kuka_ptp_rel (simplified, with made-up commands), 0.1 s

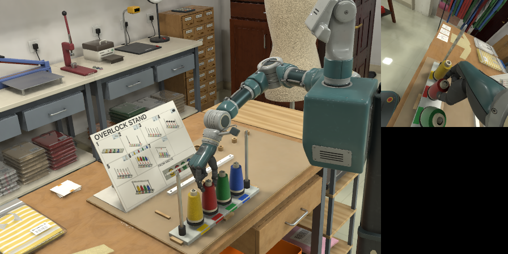R joints 85 36 -105 109 88 -37 8, 432 61 140, -21 8 -98, 39 92 -1, 22, tips 15 21 124, 15 70 125, 6 45 63, -10 43 56, -22 42 51. Torso joints 765. Base. Camera -174 1250 941, 44 -80 -40, -89 -46 -6

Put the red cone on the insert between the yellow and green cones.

GRIP(22.3)
SET_thumb({thumb_x -0.1, thumb_y -6.3, thumb_z 1.0})
SET_index({index_x -1.0, index_y 6.1, index_z 1.0})
